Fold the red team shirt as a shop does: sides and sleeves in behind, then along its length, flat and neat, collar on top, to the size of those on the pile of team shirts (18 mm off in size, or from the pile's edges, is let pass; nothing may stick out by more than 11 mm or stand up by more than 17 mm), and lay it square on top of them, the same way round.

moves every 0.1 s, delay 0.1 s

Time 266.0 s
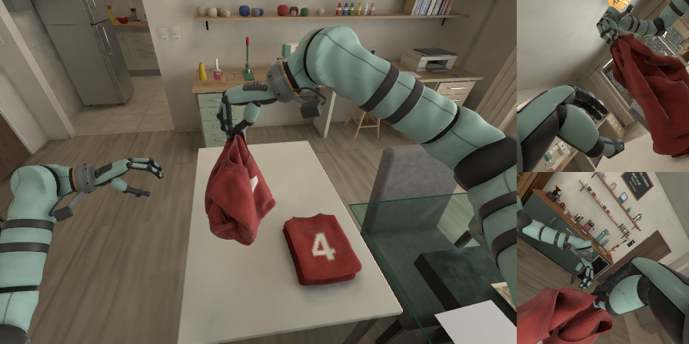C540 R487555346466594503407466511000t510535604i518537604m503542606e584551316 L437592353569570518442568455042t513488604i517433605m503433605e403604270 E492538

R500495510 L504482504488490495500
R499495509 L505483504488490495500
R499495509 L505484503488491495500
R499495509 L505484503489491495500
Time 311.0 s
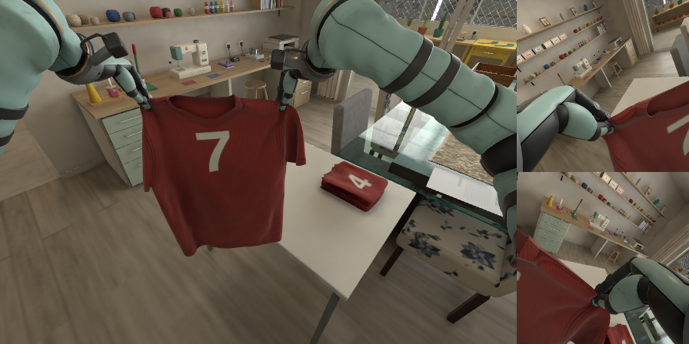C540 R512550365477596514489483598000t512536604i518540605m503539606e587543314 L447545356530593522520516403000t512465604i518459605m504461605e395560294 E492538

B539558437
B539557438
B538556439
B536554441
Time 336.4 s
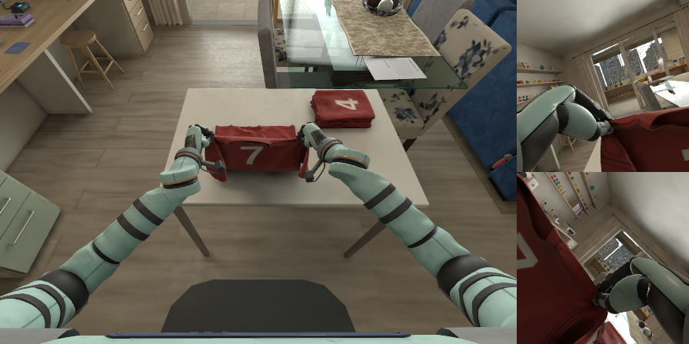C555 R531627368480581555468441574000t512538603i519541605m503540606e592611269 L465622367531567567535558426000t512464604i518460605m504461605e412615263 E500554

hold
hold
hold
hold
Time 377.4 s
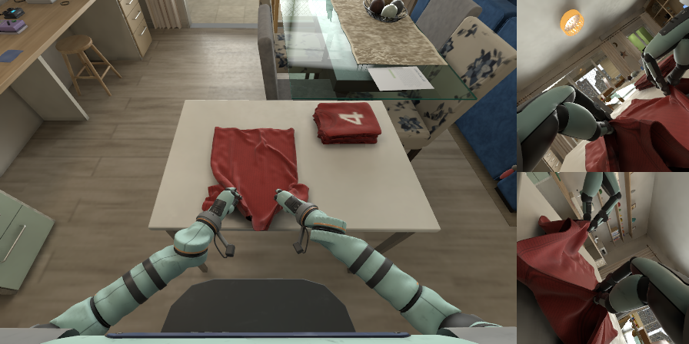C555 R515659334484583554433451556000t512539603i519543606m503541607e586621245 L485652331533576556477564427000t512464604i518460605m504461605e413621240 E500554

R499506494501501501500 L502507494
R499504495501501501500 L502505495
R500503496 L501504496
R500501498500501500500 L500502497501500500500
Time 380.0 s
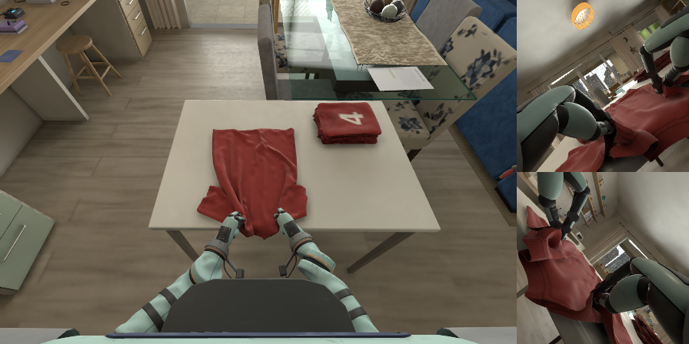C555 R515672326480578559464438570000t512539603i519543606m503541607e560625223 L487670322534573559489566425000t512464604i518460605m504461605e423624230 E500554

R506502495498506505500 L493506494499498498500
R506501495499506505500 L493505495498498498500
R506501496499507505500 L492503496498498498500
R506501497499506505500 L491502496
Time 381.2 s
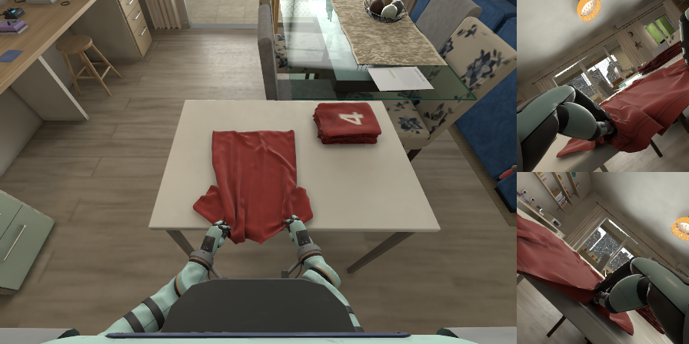C555 R524674322479576561489436576000t513539603i519543606m503540607e555623216 L476674318534574559494564423000t512464604i518460605m504461605e416621228 E500554

R501499500
hold
hold
hold
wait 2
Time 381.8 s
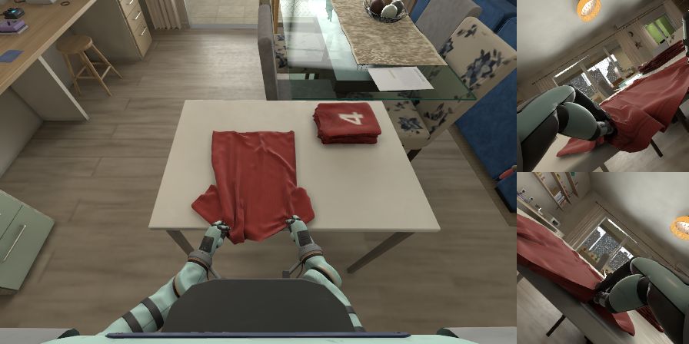C555 R524674322479576561489436576000t513539603i519543606m503541607e555623216 L475674318534574559494564423000t512464604i518460605m504461605e415621228 E500554

R500499501
hold
hold
hold
hold
hold
Ri494469480
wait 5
R501500500 L499499500
R502500500 L497499500
R503499500 L496499501
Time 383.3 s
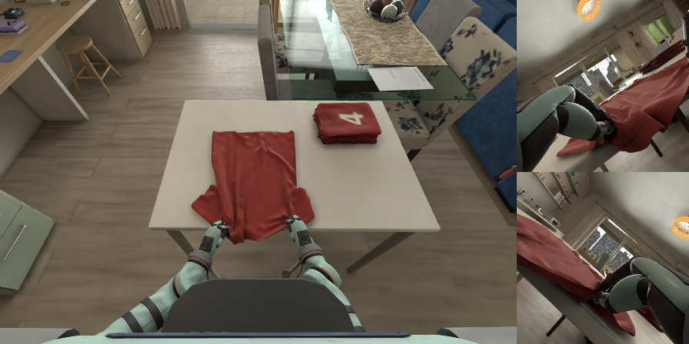C555 R524674322479576561489436576000t513539603i519543606m503540607e556623216 L475674318534574559494564423000t512464604i518460605m504461605e415621228 E500554

R503498500500501501500 L495499501
R503499500 L494499500
R504499500 L493499500
R505499500 L493499501
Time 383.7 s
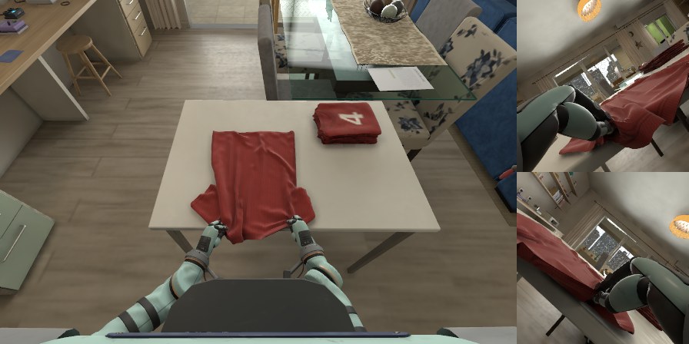C555 R525674322479576561490436576000t513539603i519543606m503540607e556623216 L473674318534574559494564423000t512464604i518460605m504461605e413620228 E500554

R505499500 L493499501
R504499500500501501500 L493499501
R504499500 L493499500
R504499499 L493499500
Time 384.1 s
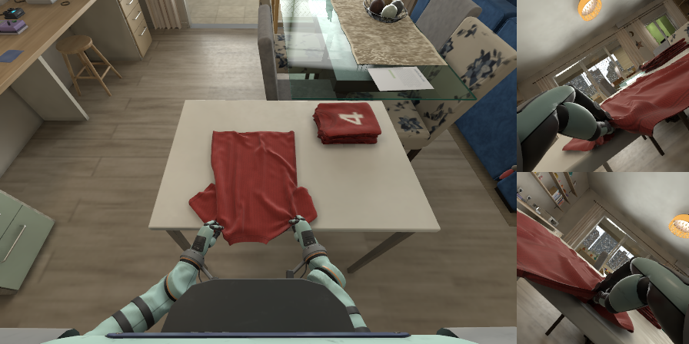C555 R527674322479576562491436576000t513539603i519543606m503540607e557623216 L470674318534574559494564423000t512464604i518460605m504461605e411619228 E500554

R504499499500501500500 L493499501
R505499500 L493499501
R505499500 L494499500
R504499500500500501500 L494499500
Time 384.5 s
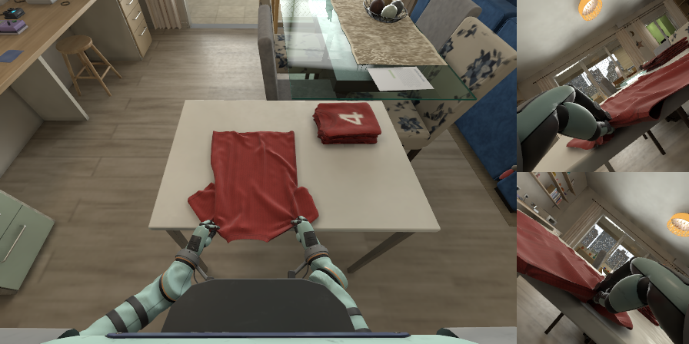C555 R529674322480576562492436576000t513539603i519543606m503540607e558623215 L466674318534574559494564423000t512464604i518460605m504461605e408618228 E500554

R503499500 L495499501
R503499500 L496499501
R502499500500501500500 L497499500
R502499500 L498499500
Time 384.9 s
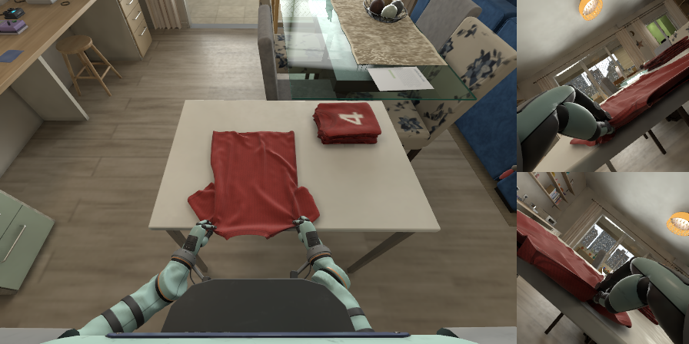C555 R530674322479576562492436576000t513539603i519543606m503540607e559623215 L464674318534574559494564423000t512464604i518460605m504461605e407618229 E500554

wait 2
Ri494469480
hold
Rt506533477i494471483 Lt507461473i495527482
R500498500t504522487i496480490m501493493 Lt505473485i497516491m500506495
R500497500t501497499i499502499m500511499 L500498500t502499497i500496499m500487500
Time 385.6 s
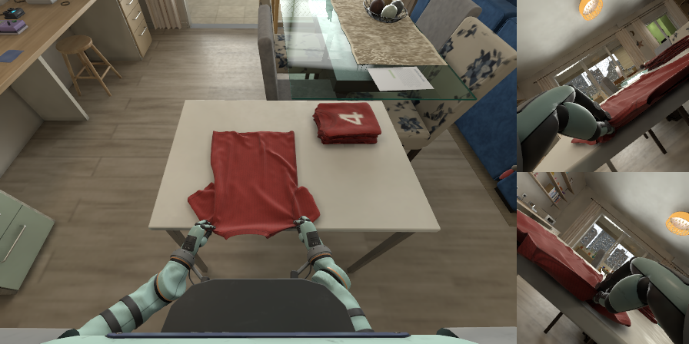C555 R531674322480576562493436576000t513539603i519543606m503540607e559623215 L464674318534574559494564423000t512464604i518460605m504461605e406617229 E500554

R501496500t500477502i499518500m500521499 L500496500t501519500i500480501m500480500
R501496500t501474501i500521499m502522499 L500495500t501523500i500481499m502476500
R500495500t501474501i498522498m502518499 L501495500t501524501i498477499m502482500
R500494500t500489500i499510499m501508500 L501494500t500511500i499489499m501491499
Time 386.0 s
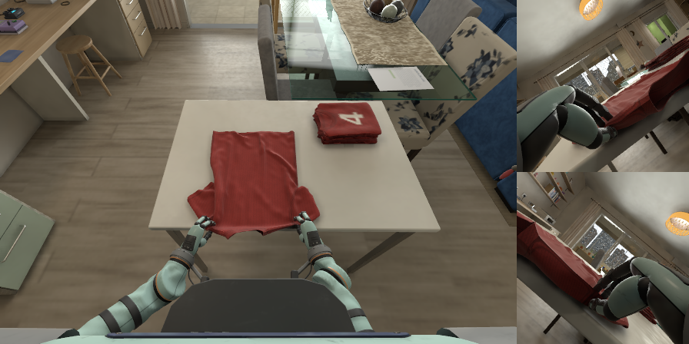C555 R531673322480576562493436576019t513524604i519556606m502557606e559623214 L463673318534574559494564423018t513476604i519445606m503444605e406617228 E500554

R501494500t500497500i499502500 L500494500t500503500i499496500m500498500
R501495500t500502501 L500494500t500499500i500501501
R501495499m500499500 L500494500
R501495498t500501500i500499500 L500495499
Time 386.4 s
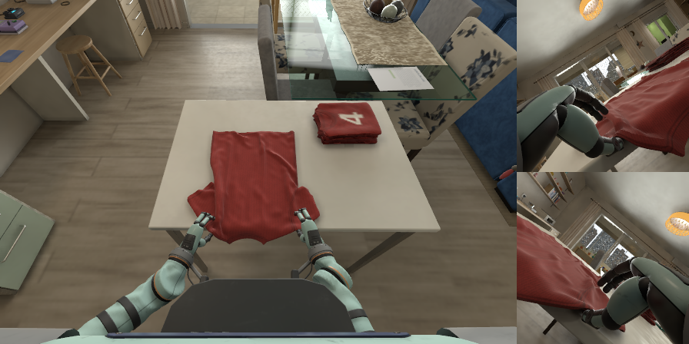C555 R531671322479576562493436576038t513514604i518565605m503565605e559622213 L463671318534574559494564423038t513486604i518435605m503435605e406617226 E500554

R501495497 L500495498
R502496497 L499495497
R502496497 L499496497
R501497497 L499497497
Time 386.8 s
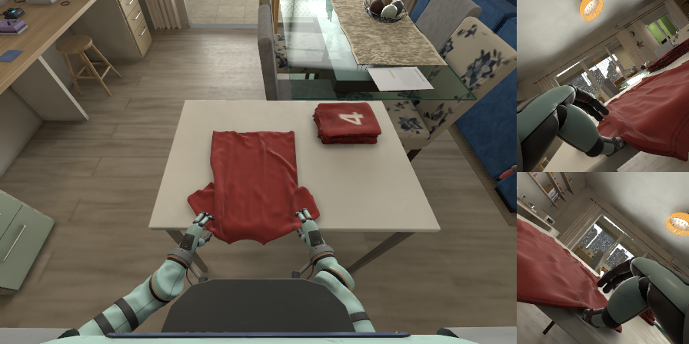C555 R531669321480576562493436576037t513514604i518564605m503564605e560622212 L463669317534574559494564423038t513486604i518436605m503436605e405616225 E500554

R501498497 L499498498
R501498498 L499498499
hold
hold
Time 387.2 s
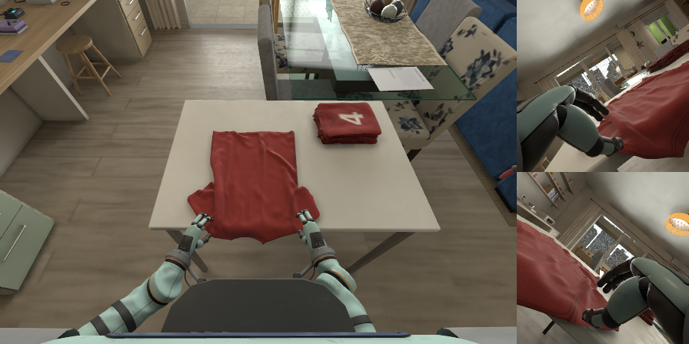C555 R532668319480576562493436576037t513514604i518564605m503564605e560622211 L462668316534574559494564423038t513486604i518436605m503436605e405616224 E500554

hold
hold
hold
L501499501
hold
L501499501
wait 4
R501497500499499500500 L499497500499501501500
R502494500498499500500 L498494500498502502500
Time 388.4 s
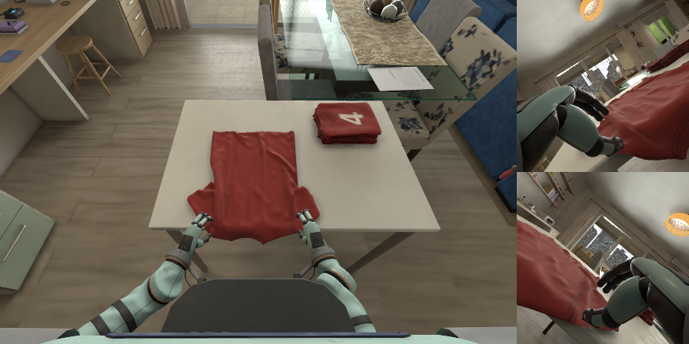C555 R532668319479576562493436576037t513514604i518564605m503564605e560622211 L463669317534574559494564423038t513486604i518436605m503436605e405616224 E500554

R504490501497499499500 L496491500497502502500
R505487501496498499500 L494487500495503502500
R505483501495497498500 L492482501494504502500
R506480501494496498500 L493478502493505502500
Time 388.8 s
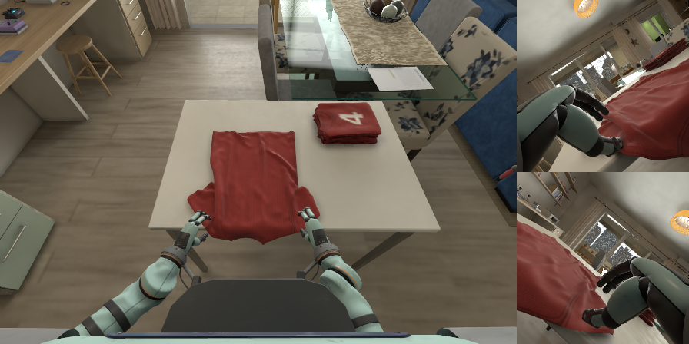C555 R533665320479579558491440579037t513514604i518564605m503564605e564621210 L461665316534578553489559420038t513486604i518436605m503436605e404615221 E500554

R506479501493496498500 L493478502492506503500
R505478502492496497500 L492479501491506504500
R504477502493495497500 L494478501490506504500
R502477502494495497500 L497478501491507504500
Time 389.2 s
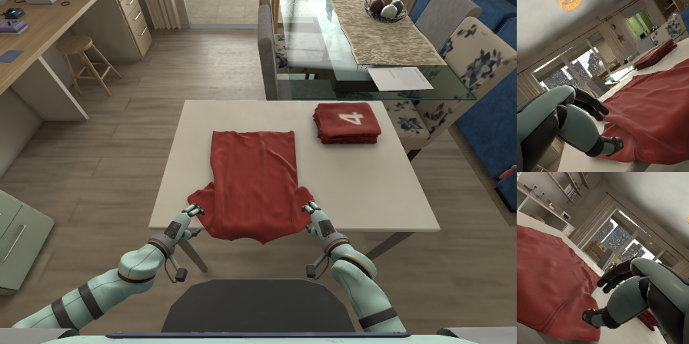C555 R535656320479585548483449584037t513514604i518564605m503564605e572621211 L457656316534584541480550415038t513486604i518436605m503436605e388604232 E500554

R502477501496496497500 L499478501494509504500
R501477501498496496500 L500477501497510504500
R500477502499496496500 L500477501499511505500
R500477503500495496500 L501478501500512504500
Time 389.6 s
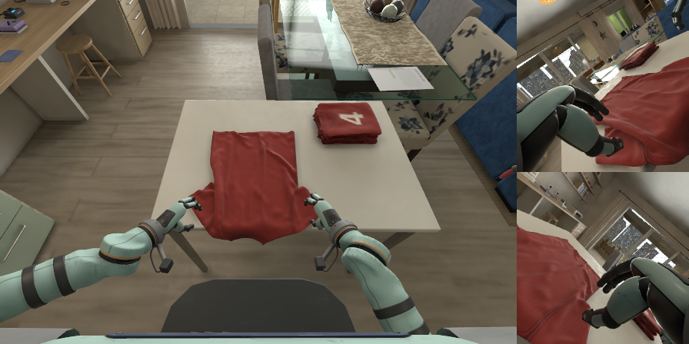C555 R536645320481590540474456586037t513514604i518564605m503564605e580621216 L456646316532590529464540415038t513486604i518436605m503436605e375587248 E500554

R500477504500495496500 L501478502500512504500
R500478505500496496500 L502478503499511504500
R500478506500496496500 L502477502499511504500
R500477507499496496500 L502477502499512504500
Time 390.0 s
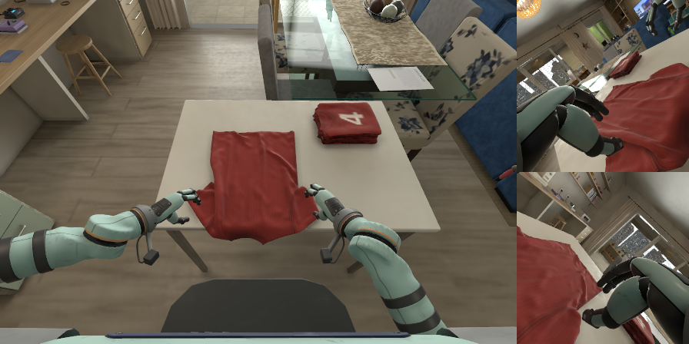C555 R536636322484591539465458584037t513514604i518564605m503564605e584621223 L457637317531592523448536423038t513486604i518436605m503436605e371573258 E500554

R500477508499495496500 L503477503499512504500
R500477508500495496500 L503478503500511504500
R500477509500496496500 L503478503500511504500
R499477510500496495500 L504477503499511504500
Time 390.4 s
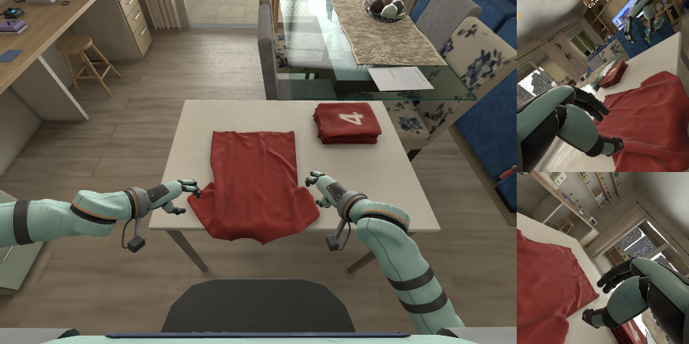C555 R535628325487592538458461582037t513514604i518564605m503564605e587621231 L457629318528594518435533432038t513486604i518436606m503436605e371562265 E500554

R499477510499496495500 L504477503499512504500
R499477511499495496500 L505477503499512504500
R498477512500495496500 L506477503499511505500
R498477513500496496500 L506478504500511505500
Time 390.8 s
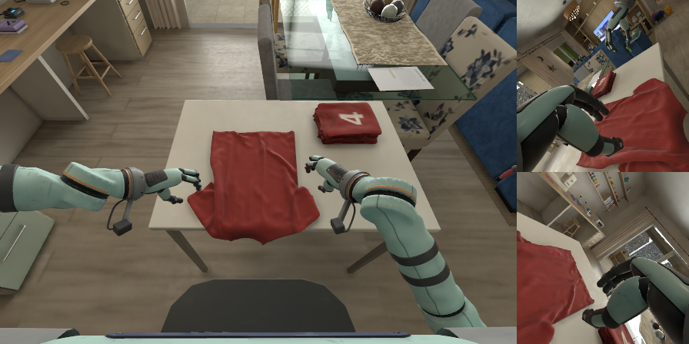C555 R535617330492593536449465578037t513514604i518564605m503564605e590619248 L459618319525596512421527446038t513486604i518436605m503436605e375541275 E500554

R498477513499496496500 L507478504500512504500
R498476513499496496500 L508477504499512504500
R497476514500496496500 L508477504499511505500
R497477516500495496500 L509478504500511505500
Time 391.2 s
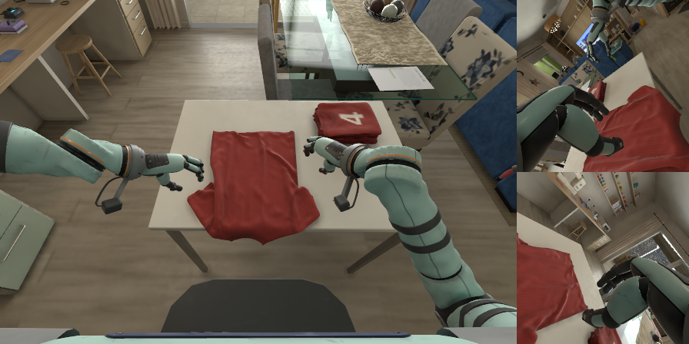C555 R533607336496594535442469575037t513514604i518564605m503564605e590615263 L462609321521598508411522460038t513486604i518436606m503436605e385521284 E500554

R497477516500495496500 L510478505500511505500
R496477516500496496500 L510477505499512505500
R495478517500496496500 L511477505499512505500
R495477518500495496500 L512478505500511505500e533472505
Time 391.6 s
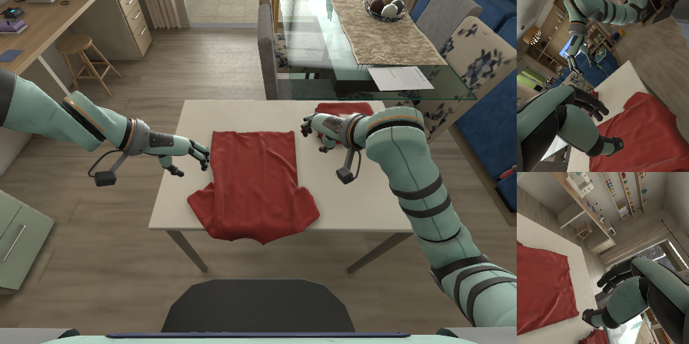C555 R532598344499594534435474571037t513514604i518564605m503564605e590607278 L465599324515599504404515476038t513486604i518436606m503436605e401503288 E500554

R494477519500495496500 L512478506500511505500e527479503
R493477519499496496500 L512478506500511504500e526482502
R493477519499496496500 L514478505500511504500e527484502
R493477520500496496500 L515478505499511504500e525487502
